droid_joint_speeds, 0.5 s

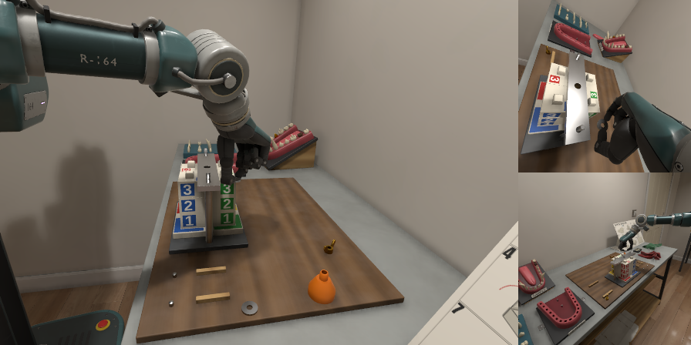R joints 108 80 -110 97 114 -57 -39, 507 -343 966, 0 -1 -100, 66 75 0, 8, tips 18 30 107, 18 62 108, 6 44 64, -10 40 58, -21 40 52. Torso joints 662. Camera 378 -785 1151, 34 88 -34, 94 -35 5

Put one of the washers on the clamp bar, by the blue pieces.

[0.07, 0.20, 0.13, 0.22, 0.04, -0.27, -0.11, 1.00, 0.000, 0.000, 0.000, 0.000, 0.000, 0.000, 0.000, 0.004, -0.001, -0.002, 0.001, -0.001, -0.001, 0.002, -0.001, 0.000]
